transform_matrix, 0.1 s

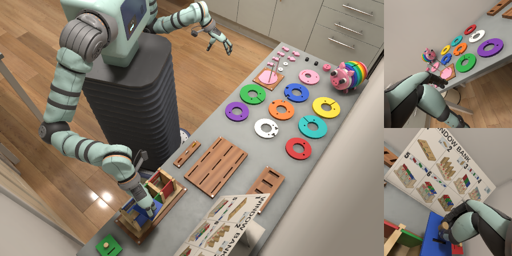R 299 -563 153, 1 0 -100, 78 -62 0, 8, tips 12 29 104, 18 49 106, 4 49 104. L 341 215 139, 0 0 -100, -100 0 0, 81, tips 13 10 103, 18 -89 104, 3 -90 105. Base. Camera 535 -814 1023, -18 54 -82, 96 28 -3
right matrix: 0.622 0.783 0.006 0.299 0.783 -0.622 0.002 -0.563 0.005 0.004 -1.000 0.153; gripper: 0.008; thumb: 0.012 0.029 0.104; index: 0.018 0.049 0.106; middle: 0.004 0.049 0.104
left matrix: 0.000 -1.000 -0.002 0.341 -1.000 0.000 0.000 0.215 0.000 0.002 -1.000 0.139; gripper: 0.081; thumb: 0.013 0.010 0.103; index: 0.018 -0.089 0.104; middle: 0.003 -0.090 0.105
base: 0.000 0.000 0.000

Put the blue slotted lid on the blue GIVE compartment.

right matrix: 0.623 0.782 0.003 0.262 0.782 -0.623 0.003 -0.571 0.004 0.001 -1.000 0.151; gripper: 0.000; thumb: 0.015 0.037 0.102; index: 0.017 0.039 0.103
left matrix: 0.000 -1.000 -0.002 0.341 -1.000 0.000 0.000 0.216 0.000 0.002 -1.000 0.139
